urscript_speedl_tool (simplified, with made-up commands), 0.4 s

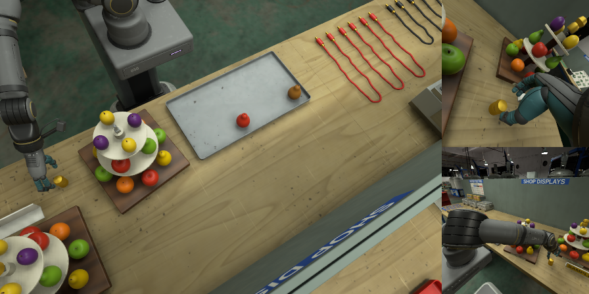R -434 832 243, 0 100 0, 5 0 -100, 47, tips 13 10 104, 17 69 105, 3 70 105. Base. Camera 909, 6 92 38, 100 -6 0

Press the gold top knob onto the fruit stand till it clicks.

speedl(in_tool([-0.001, 0.001, 0.061, 0.00, 0.01, 0.00]), a=5)
rq_move(104)
set_thumb([0.000, 0.000, 0.000])
set_index([0.000, 0.000, 0.000])
set_middle([0.000, 0.000, 0.000])
set_base([0.000, 0.000, 0.000])
